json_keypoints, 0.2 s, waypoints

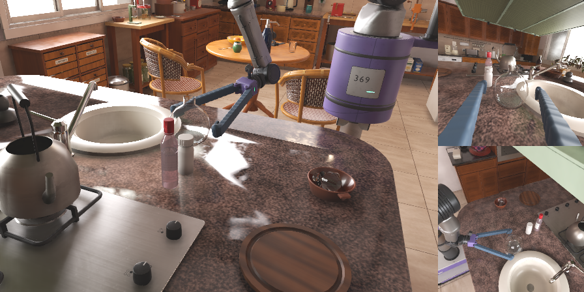R 578 -543 75, 89 -39 -24, -40 -92 0, 190. Camera 1575 -100 551, -84 -29 -46, -35 94 5
{"arm": {"points": [471.6, -495.6, 103.7, 620.5, -446.5, 74.7, 536.0, -638.7, 75.4]}}

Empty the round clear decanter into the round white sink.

{"arm": {"points": [507.4, -513.0, 95.4, 655.7, -463.0, 65.1, 572.3, -655.8, 66.4]}}
